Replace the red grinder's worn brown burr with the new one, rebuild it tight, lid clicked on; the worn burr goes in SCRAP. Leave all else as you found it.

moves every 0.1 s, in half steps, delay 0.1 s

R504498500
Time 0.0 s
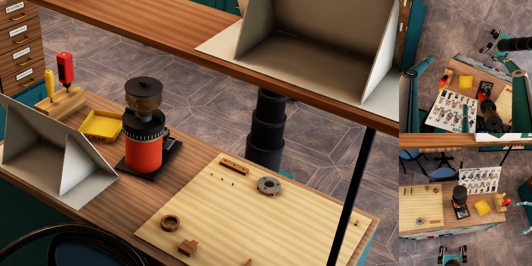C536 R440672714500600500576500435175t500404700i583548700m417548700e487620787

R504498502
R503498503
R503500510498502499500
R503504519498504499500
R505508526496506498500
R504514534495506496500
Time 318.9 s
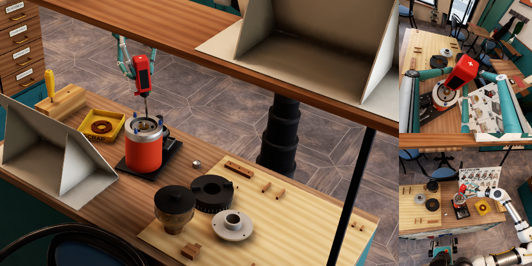C536 R466708603526552418405502470032t500459696i509508695m487507696e470679748

R549494490499522502500i486469487m515471487
R535494495499514502500
R520494497
hold
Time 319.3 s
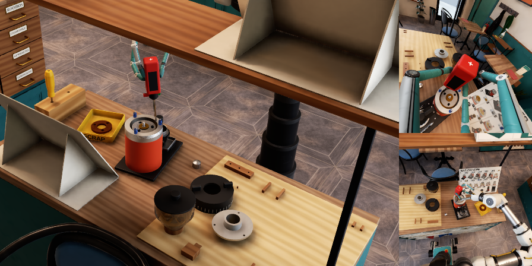C536 R472708601516551416402500481032t500459696i509508695m488507696e471678750

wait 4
Rt500555483i487469487m516470486
hold
hold
R505494498502504505500
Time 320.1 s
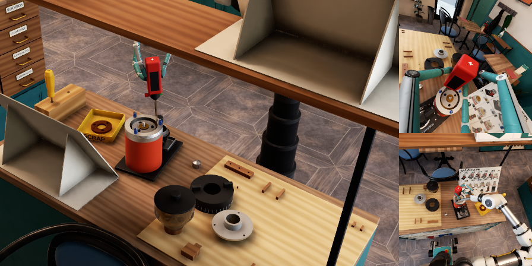C536 R472708601516551416402500482032t500459696i509508695m488507696e471678750

R506492496503506510500
R507488494504508512500
R505488493504508512500
R504488495
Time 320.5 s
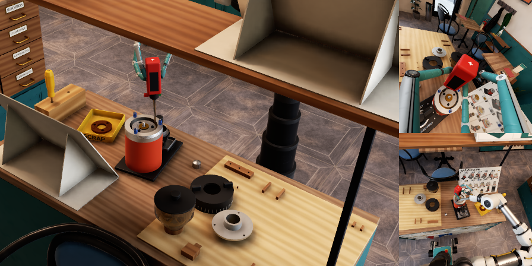C536 R472707600511553416401496485032t500459696i509508695m488507696e470678749

R503492497
hold
hold
hold
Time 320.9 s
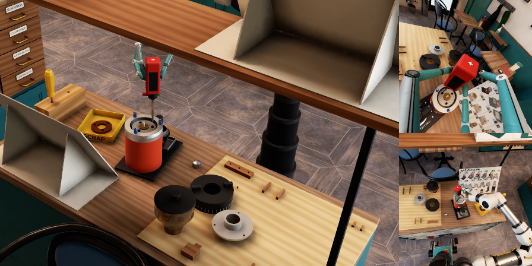C536 R472707600508554416401494486032t500459696i509508695m488507696e470678748

Ri488469488m517470486
hold
hold
R504498500
R504502500
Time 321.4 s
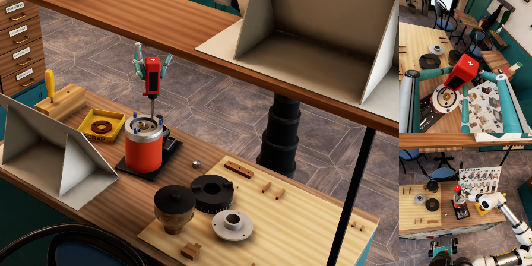C536 R472707600508554416401493486032t500459696i510508696m488507696e470678748

R504508500
R504510502
R504510502
R504510502
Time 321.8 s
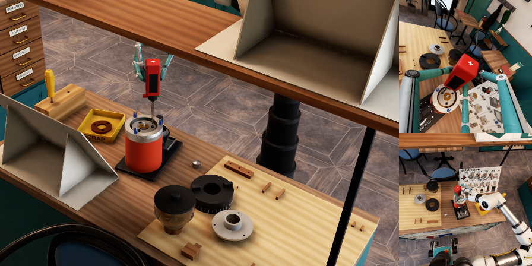C536 R472708600508554416401493486032t500459696i510508696m488507696e470678748

R504512500
R504512500i489469488m518470485
R504512500
R504510502
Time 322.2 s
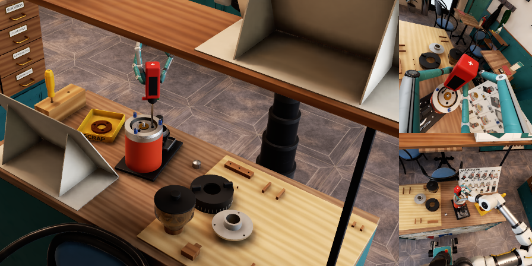C536 R472711599508554416401494486032t500459696i510508696m488507696e470678748

R506508502
hold
R504496500
hold
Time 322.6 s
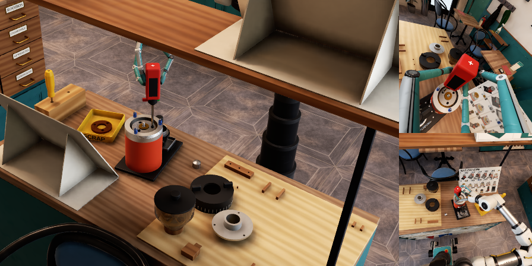C536 R472712600508554416401494487032t500459696i510508696m488507696e470678749

hold
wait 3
R504496502
R504502502
R504506502499500502500
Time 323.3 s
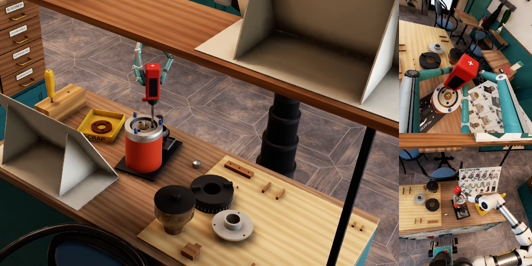C536 R472711600508554416401494487032t500459696i510508696m488507696e470678749

R504508502
R504510500
R504510500
hold
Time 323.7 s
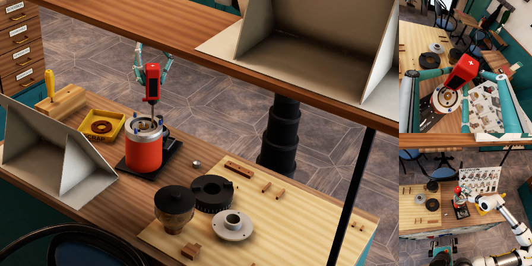C536 R472712600508553416401493487032t500459696i510508696m489507696e470678749

hold
R502510501
hold
R502510501
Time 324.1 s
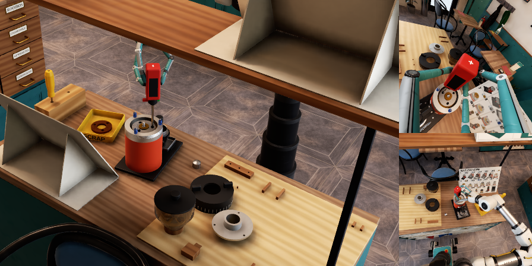C536 R472712600508553416401494487032t500459696i511508696m489507696e470678749

hold
R503510499
hold
R503512499
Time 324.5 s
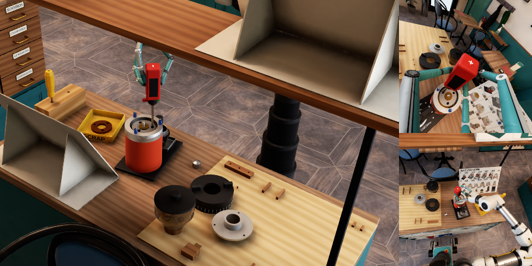C536 R472712600508553416401494486032t500459696i511508696m489507696e470678749

hold
R502510501
hold
R502510501
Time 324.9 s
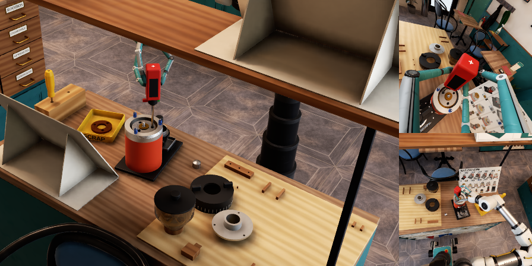C536 R472712600508553416401494486032t500459696i511508696m489507696e470678749

hold
R503512499
hold
hold
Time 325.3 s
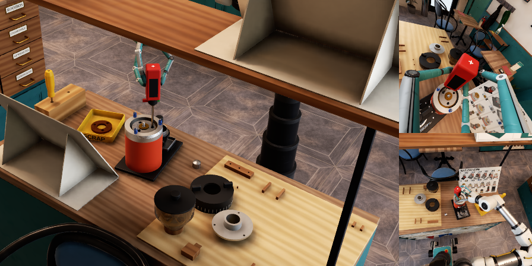C536 R472712600508553416401494487032t500459696i511508696m489507696e470678749

hold
hold
hold
hold
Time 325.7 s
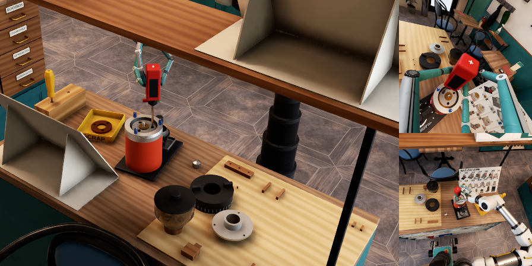C536 R472713600508553416401494487032t500459696i511508696m490507695e470678749

hold
hold
R502512501
hold
